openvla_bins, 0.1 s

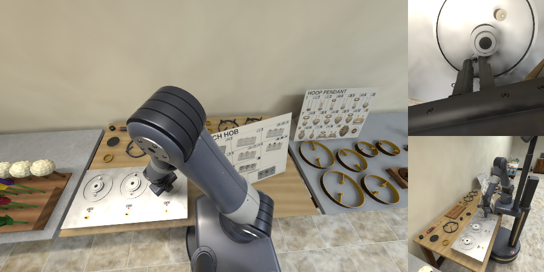R -177 259 676, 0 59 80, 67 -59 44, 12. Base. Camera 778, 0 -59 -81

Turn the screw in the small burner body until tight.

127 129 128 128 154 164 20 128 128 128
